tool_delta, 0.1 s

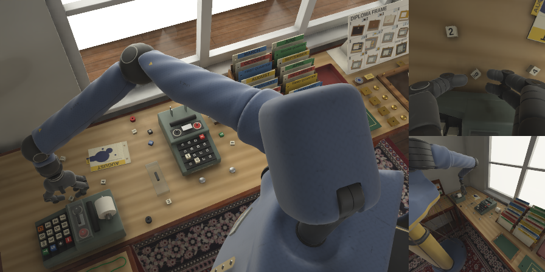R -487 1322 560, 0 100 0, 90 0 44, 35, tips 0 -30 159, 15 28 161, -15 28 160. Base. Camera 1357, 3 84 54, 100 -3 0

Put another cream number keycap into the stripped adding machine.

R499499504500500500499t500499500i500501500m500500500 B500500500
